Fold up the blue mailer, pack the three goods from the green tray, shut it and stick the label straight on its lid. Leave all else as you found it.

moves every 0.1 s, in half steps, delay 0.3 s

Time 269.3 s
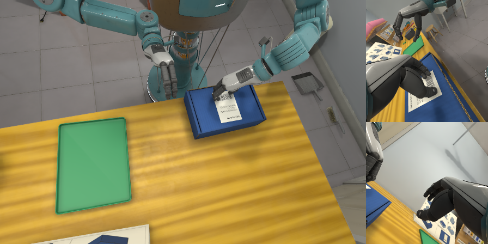C570 R507618312521557421515418445041t515519624i521575625m504575625e422606381 L555636322499600500595501532037t515480624i521427625m505427625e625604378

L504460500
L520438500500494500500
L539434504500488500500
L563448508500486500500
L581464508500486500500
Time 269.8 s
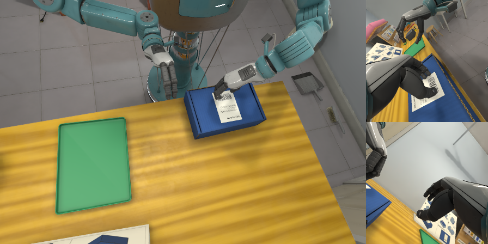C570 R507618311521557421515418444041t515519624i521575625m504575625e422606381 L555630322499600500595501532037t515479624i521427625m504427625e625603377

L591474509502486500500
L591476509502486498500
L591476509500486498500
L591476509500486498500
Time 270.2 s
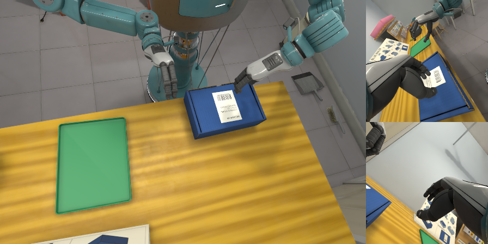C570 R507618311521557421515418445041t515519624i521575625m504575625e422606381 L569620323499600499591501542037t515479624i521427625m504427625e634599380

L591476509502486500500
L583478509502488500500
L555486504500492498500
hold
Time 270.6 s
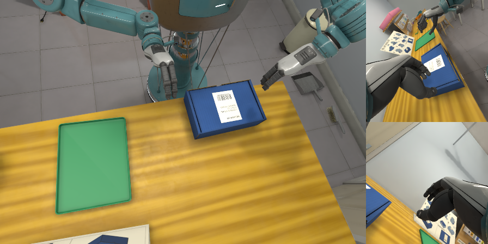C570 R507618311521557421515418445041t515519624i521575625m504575625e422606381 L589615325500600499586500551037t515479624i521427625m504427625e646595389

L502500500
hold
hold
hold
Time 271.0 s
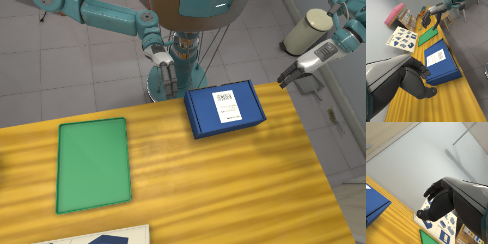C570 R507618311521557421515418444041t515519624i521575625m504575625e422606381 L598613326500600500584500555037t515479624i521427625m504427625e651592394

hold
hold
hold
hold
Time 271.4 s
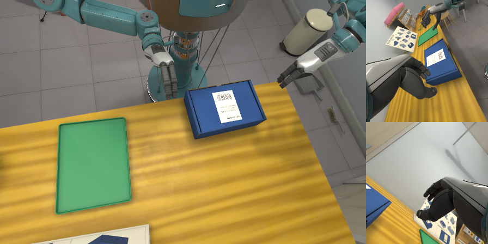C570 R507618311521557421515418444041t515519624i521575625m504575625e422606381 L598613326501600500584500555037t515479624i521427625m504427625e651592394

hold
hold
hold
hold
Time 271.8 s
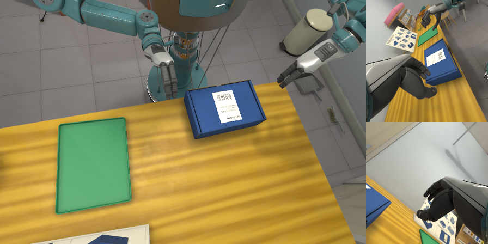C570 R507618311521557421515418444041t515519624i521575625m504575625e422606381 L598613326501600500584500555037t515479624i521427625m504427625e651592394

done
